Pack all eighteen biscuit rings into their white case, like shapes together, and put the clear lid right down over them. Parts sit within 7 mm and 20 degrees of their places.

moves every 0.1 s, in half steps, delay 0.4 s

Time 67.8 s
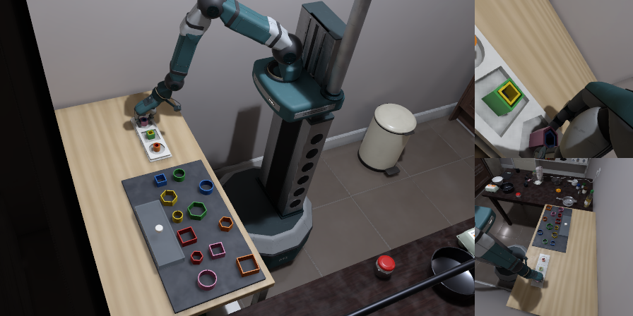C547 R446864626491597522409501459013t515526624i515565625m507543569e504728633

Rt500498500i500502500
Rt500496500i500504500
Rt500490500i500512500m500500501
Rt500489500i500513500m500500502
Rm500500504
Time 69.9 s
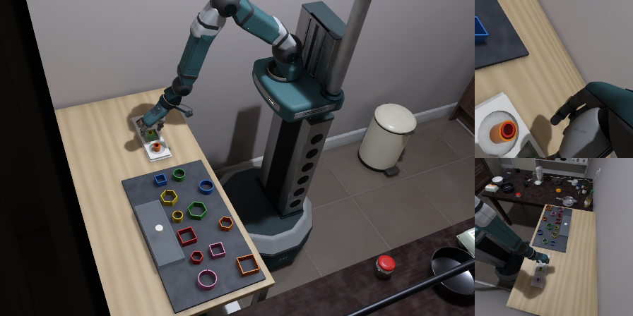C547 R460851589488598516422501437034t515513624i515580626m506543574e517717615

R550500372495478497500
R549500374495480497500
R550500375498480496500
R550500375498480496500
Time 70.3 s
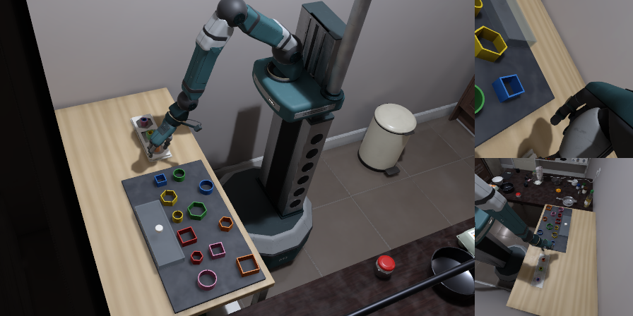C547 R469851568487598513433500426034t515513624i515580626m506543574e523718603

R552500373497480498500
R551502378497482498500
R549504384498484496500
R540516401498488496500
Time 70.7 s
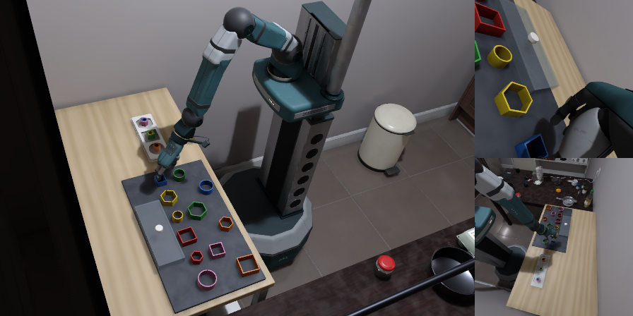C547 R478851542488599509444501417034t515513624i515580626m506543574e529722592

R531532429498492499500
R518534459498494499500
R510520482497498501500
hold
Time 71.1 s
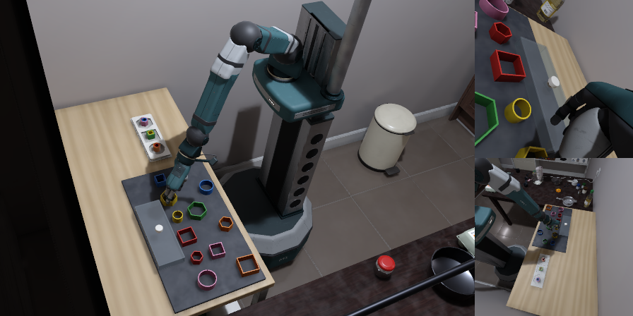C547 R487852518489599507455501411034t515513624i515580626m506543574e534728582

hold
hold
R500512500t500505500i500495500
R500524500
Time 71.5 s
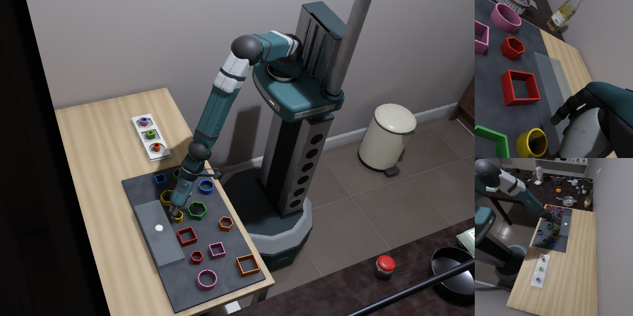C547 R490857511489599505457500410034t515513624i515580626m506543574e534733579

R498528499t500505500i500495500
R498526499t500504500i500495500
R499516502t500504500i500494500
Rt500504500i500494500
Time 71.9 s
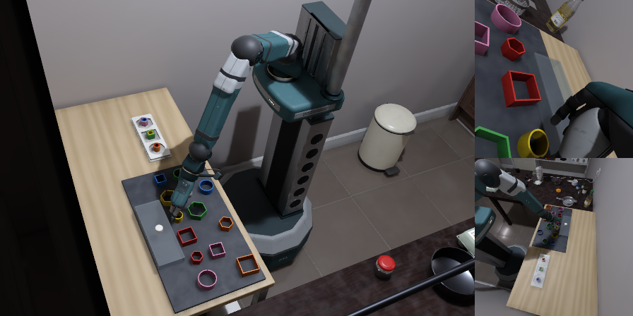C547 R491859511489599505457500410031t515515625i515578626m506543574e534735578

Rt500504500i500494500
Rt500505500i500494500
Rt500501499i500497499
Rt500504499i500496499m500500498
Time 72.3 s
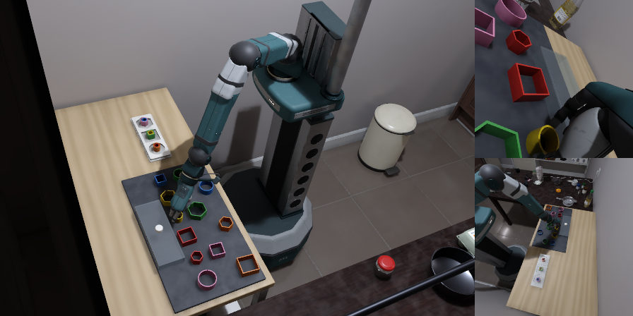C547 R490863511489599505457500410022t515520625i515572626m507543574e533737577

R500494500m500500497
R500464500t500506499i500495499m500500497
R498432511500502500500m500500497
R484428549500508500500
R469448590500514500500
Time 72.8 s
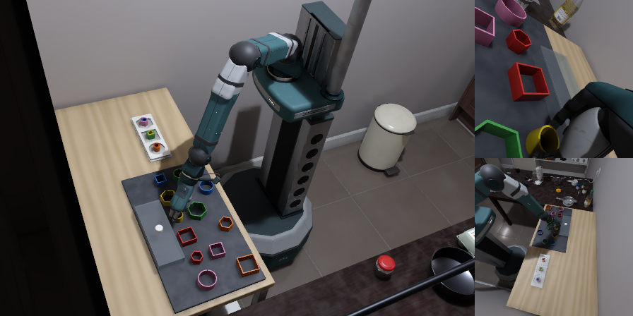C547 R490862511489599505457500410019t515521624i515568626m507543572e533737577

R458474616501520498500
R456490627501522498500m500500499
R453498630500524500500
R452500632500524500500
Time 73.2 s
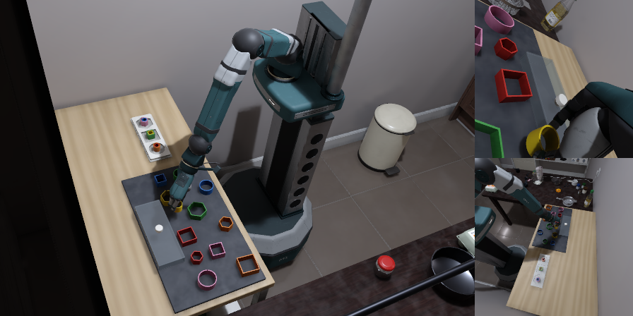C547 R487850520489599505453499412019t515522624i515568626m507543570e534725584

R451502633503526499500
R451502633503526499500
R451500633500528500500
R451500633500530500500
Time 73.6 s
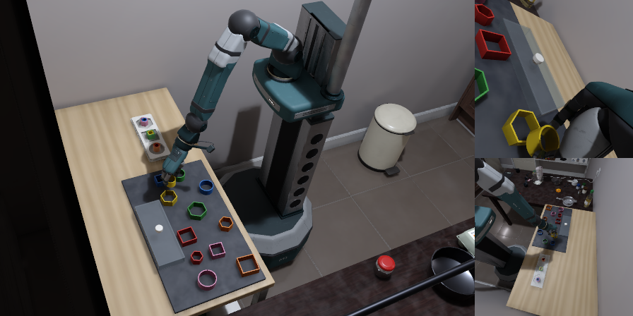C547 R479849545490599506439499421019t515522624i515568626m507543569e528718595

R451504631500530500500
R454510621502526501500
R464526596502520501500
R475538565502514501500
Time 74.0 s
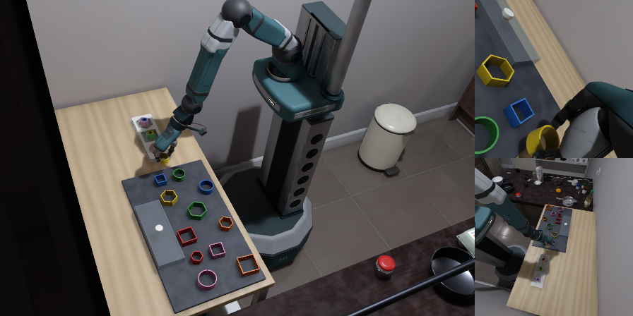C547 R469849575493599508423500437019t515522624i515568626m507543569e523715607

R487530534
R494512516
hold
hold
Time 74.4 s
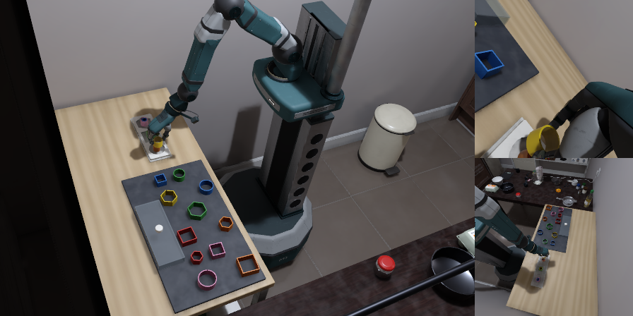C547 R463853590493599510415499447019t515522624i515568626m507543569e516718615

R499506502500502500500
R499510502
R500514500
R500514500
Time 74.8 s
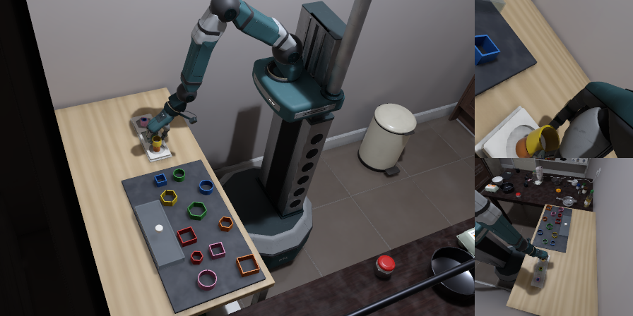C547 R463855592493599510415499448019t515522624i515568626m507543569e515719616

R500518500
R501522498
R501522498499500502500
R501522498
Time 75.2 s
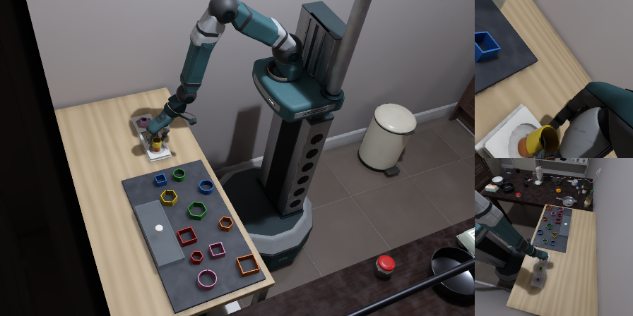C547 R463857592493599510415499448019t515522624i515568626m507543569e513721615

R500518500
R500512500
hold
hold
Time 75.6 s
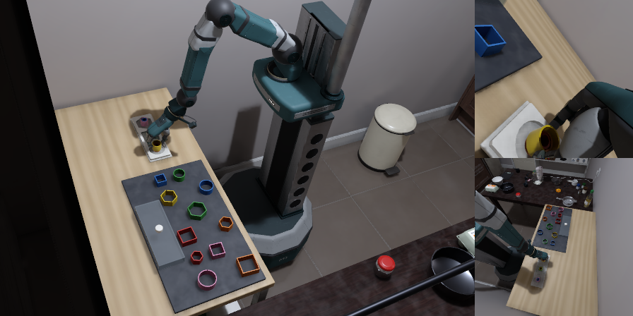C547 R463862592493599509414499448019t515522624i515568626m507543569e511725614

hold
Rt499503500
Rt500501500i500499500
Rt500499500i500501500
Rt500497500i500504500
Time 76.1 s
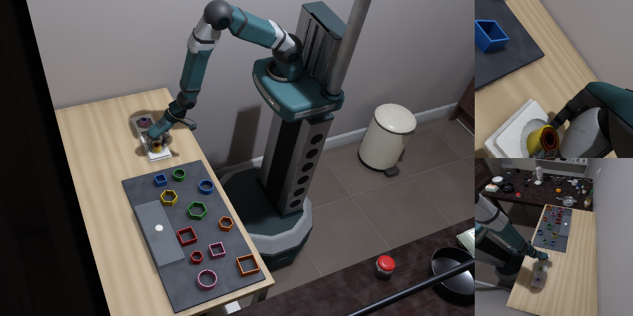C547 R463863592493599509415499448019t515522624i515568626m507543569e510726614

Rt500495500i500505500
Rt500490500i500512500m500500502
Rt500494500i500509500m500500504
Rm500500504
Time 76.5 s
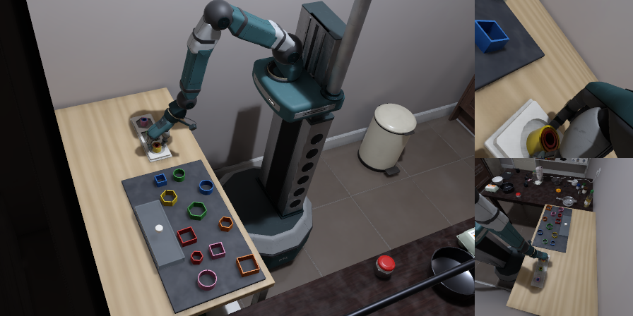C547 R463863592493599509415499448021t515520624i515570626m507543569e510726614

Rm500500503
hold
R499496497
R502468494498500499500m499500501
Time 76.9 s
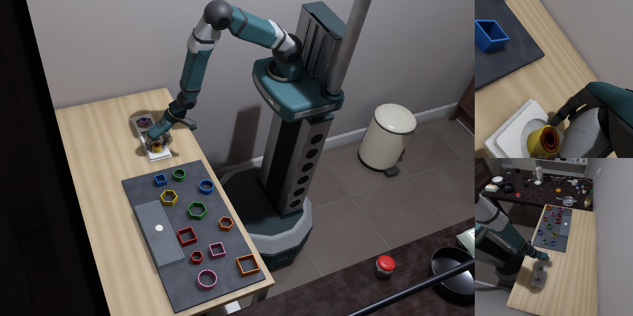C547 R463863592493599509415499448034t515513624i515580626m507543572e510726614

R504440483497500498500
R510436449491502496500
R516452412484506492500
R521476386479506488500
R524490379480508487500
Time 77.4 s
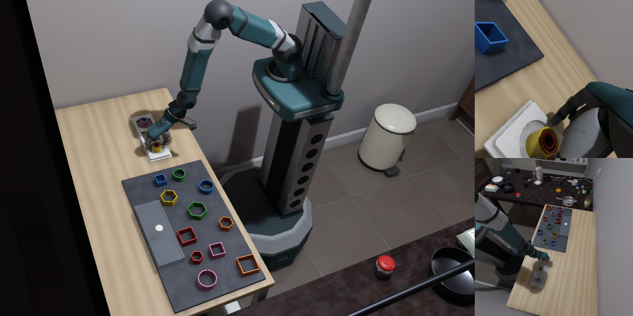C547 R463860591493599509414499448034t515513624i515581626m506543574e513721615

R524502381480508487500
R522510389482508488500
R518528416485506490500
R514538444490504493500
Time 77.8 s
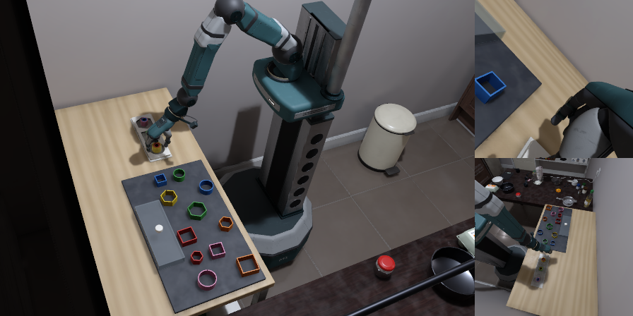C547 R466851573499600498413498452034t515513624i515581626m506543574e520718607

R509530472
hold
hold
hold
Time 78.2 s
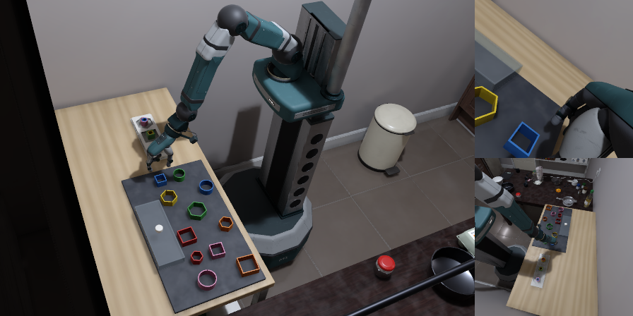C547 R470855553507599487410500456034t515513624i515581626m506543574e520724598

R500512500t500505500i500495500
R498526499
R497530501i500495500
R499526502t500504500i500494500
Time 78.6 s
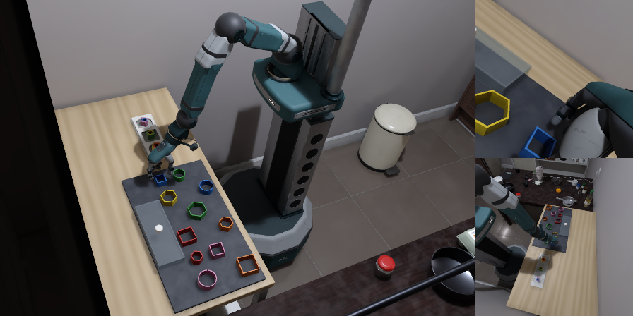C547 R471857551508599485410500456034t515513624i515581626m506543574e520726597

R501514503t500504500i500494500
R502506501t500504500i500494500
Rt500504500i500493500
Rt500504500i500493500
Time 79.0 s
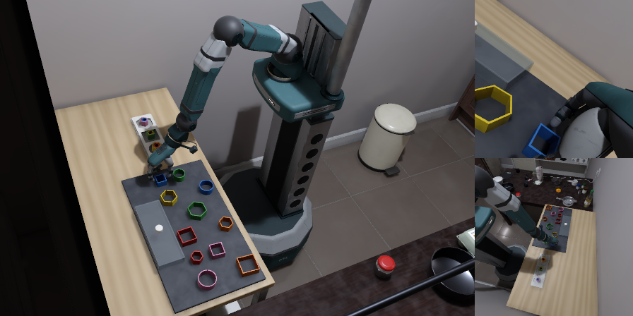C547 R471862551508599486410500456027t515517624i515576626m506543574e518730596

Rt501500500i500498500
Rt501504499i501495498m500500499
R500500500502498501500m501500497
R499502497510482507500t500507499i500494499
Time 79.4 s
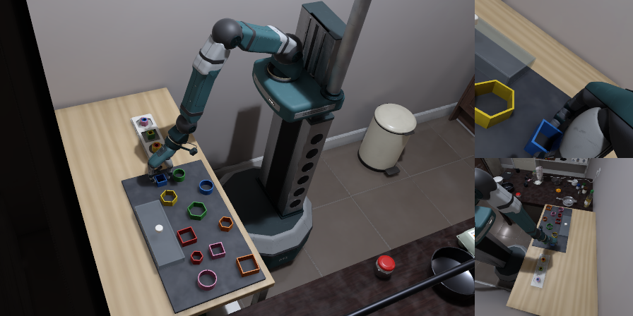C547 R471863551507599485410500456020t515521624i515570626m506543574e518731595

R501502496522464515500t500506499m500500497
R504500493529450522500m500500497
R506502494531444526500i501494499
R506502494529444529500
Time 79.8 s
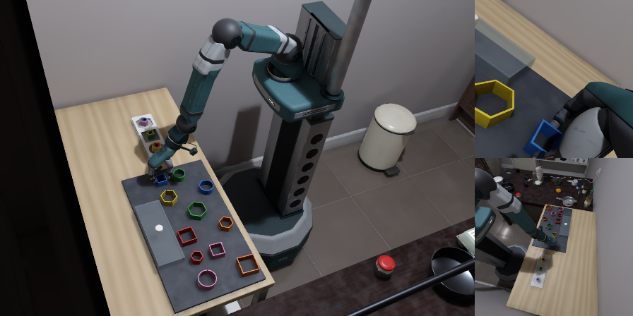C547 R471863551507599486411500455020t515521624i516568625m506543572e518731595

R507502497526444532500
R508502498523448534500
R508498498518458531500
R503474499506488509500
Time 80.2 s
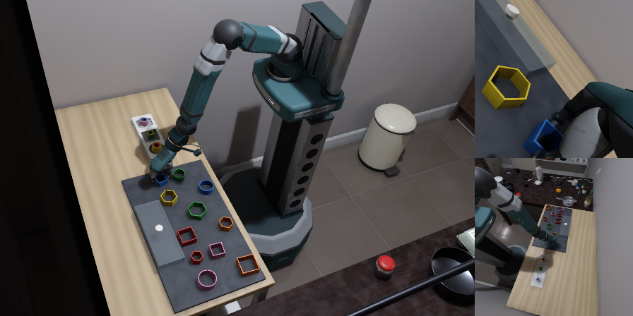C547 R471864551492600506432499427019t515522624i515568626m507543569e520731594

R496446502492518487500
R488432521487536477500
R482438548487542477500
R472458580491540484500
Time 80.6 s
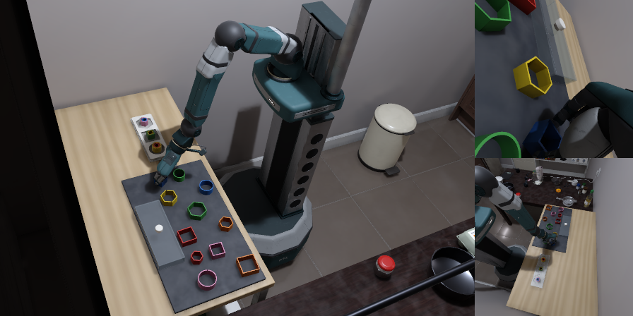C547 R472863551468594514459500409019t515521624i515568626m507543569e521729593

R466478607496534492500
R463492622499530497500
R460498627500528500500
R460500627500528500500
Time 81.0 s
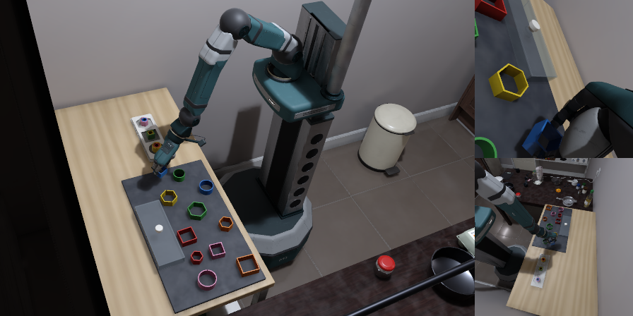C547 R469851557485598511438499421019t515521624i515568626m507543569e523719601

R462502629500528500500
R462506624502528501500
R465514616502526501500
R474530589503518499500
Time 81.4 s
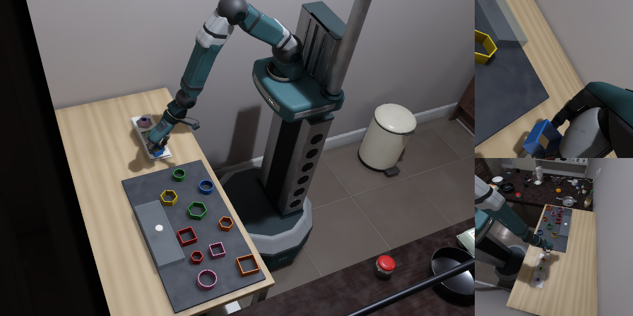C547 R463849580489599512423500436019t515521624i515568626m507543569e519716613

R483540558503512499500
R490530529
R497512512
hold
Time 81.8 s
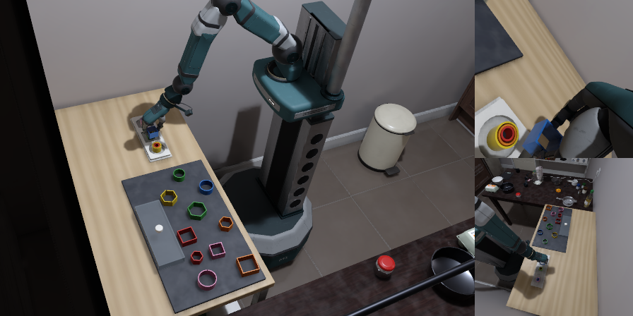C547 R456851604492599514412500452019t515521624i515568626m507543569e514717623

R501500503
Rt499505500m500501499
hold
R500500500
